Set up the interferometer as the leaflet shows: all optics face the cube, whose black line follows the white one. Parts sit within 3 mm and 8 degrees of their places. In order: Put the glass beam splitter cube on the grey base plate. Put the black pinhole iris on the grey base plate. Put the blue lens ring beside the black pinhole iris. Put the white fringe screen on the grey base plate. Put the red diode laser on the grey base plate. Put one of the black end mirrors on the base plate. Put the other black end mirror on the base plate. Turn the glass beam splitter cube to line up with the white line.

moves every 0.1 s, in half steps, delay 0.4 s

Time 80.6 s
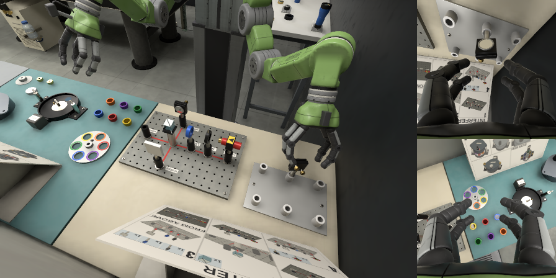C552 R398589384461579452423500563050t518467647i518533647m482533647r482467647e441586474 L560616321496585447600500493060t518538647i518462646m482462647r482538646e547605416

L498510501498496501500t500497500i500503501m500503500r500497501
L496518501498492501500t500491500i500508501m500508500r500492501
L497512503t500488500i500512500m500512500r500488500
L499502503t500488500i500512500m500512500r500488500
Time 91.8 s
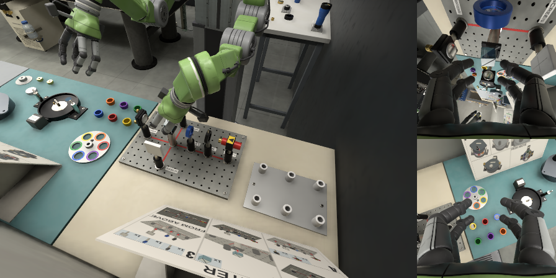C552 R398589385461579452423500563050t518467647i518533647m482533647r482467647e441586474 L463615357454583533465518408047t518532647i518469647m482469647r482531647e518584405

L501512502502500499500t500487500i500512500m500512500r500487500
L501502502t500488500i500513500m500513500r500488500
Lt500497499i500504499m500505499r500495499
Lt501492496i500511495m500510495r500490495
Lt501486493i500520490m500515492r500484491
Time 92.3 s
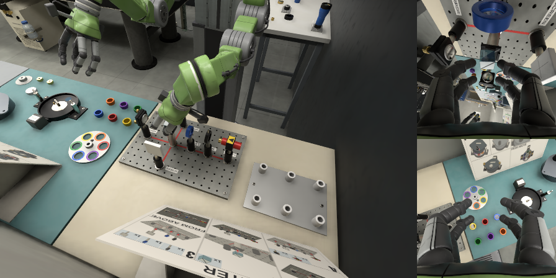C552 R398589385461579452423500563050t518467647i518533647m482533647r482467647e441586474 L462617357455583534466519408033t518524647i518475647m482476647r482524647e518585405

Lt500483492i500521490m500516491r500483491
Lt500480492i500521491m500513494r500487494
Li500520492
Lt500482493m500510496
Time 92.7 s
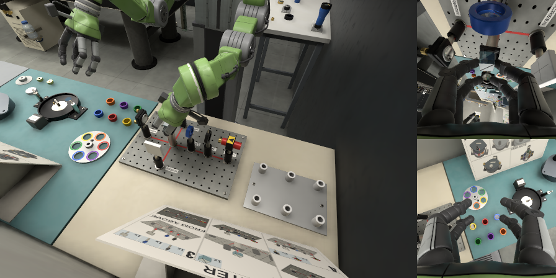C552 R398589384461579452423500563050t518467647i518533647m482533647r482467647e441586474 L462618356455582534466520408022t518520647i518482647m482487645r482513646e518585405

hold
L501496502
L500496500
L500496500496498501500
